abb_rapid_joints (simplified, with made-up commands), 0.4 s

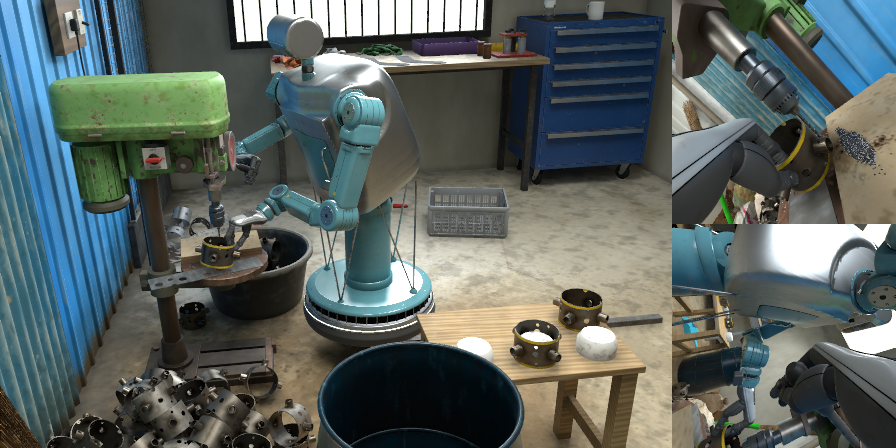R joints -29 41 25 117 -41 77 37, 317 -250 203, 50 70 -51, -31 70 64, 0, tips 14 54 119, 21 47 125, 4 47 125. L joints 38 0 -82 90 -50 -87 86, 469 -69 61, 45 3 -89, -89 -4 -45, 0, tips 15 -37 124, 21 -49 125, 5 -55 124. Torso joints 46. Base. Camera 1139 1700 897, -47 -79 -38, -85 52 -4
T_ROB_R: MoveAbsJ [-29.4,40.8,24.6,117.3,-40.8,77.0,37.1], v10, fine, tool0;
T_ROB_R: g_MoveTo 0.0;
T_ROB_R: Set_thumb [13.8,53.8,119.0];
T_ROB_R: Set_index [21.2,46.9,124.5];
T_ROB_R: Set_middle [4.1,46.8,124.8];
T_ROB_L: MoveAbsJ [38.4,-0.2,-82.4,89.8,-50.3,-87.2,85.9], v10, fine, tool0;
T_ROB_L: g_MoveTo 0.0;
T_ROB_L: Set_thumb [14.9,-37.2,124.1];
T_ROB_L: Set_index [20.9,-49.3,125.2];
T_ROB_L: Set_middle [4.6,-54.6,124.2];
Set_torso [45.7];
Set_base [0.0,0.0,0.0];

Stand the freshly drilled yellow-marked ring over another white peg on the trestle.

T_ROB_R: MoveAbsJ [-30.5,41.5,25.2,117.5,-38.7,78.3,39.0], v20, fine, tool0;
T_ROB_R: Set_thumb [17.0,59.1,117.0];
T_ROB_R: Set_index [19.2,33.1,118.2];
T_ROB_R: Set_middle [5.2,40.8,121.8];
T_ROB_L: MoveAbsJ [39.0,4.5,-78.5,96.7,-49.8,-89.2,83.6], v150, fine, tool0;
T_ROB_L: Set_thumb [19.9,-59.0,115.1];
T_ROB_L: Set_index [20.0,-42.1,121.5];
T_ROB_L: Set_middle [4.7,-50.2,122.1];
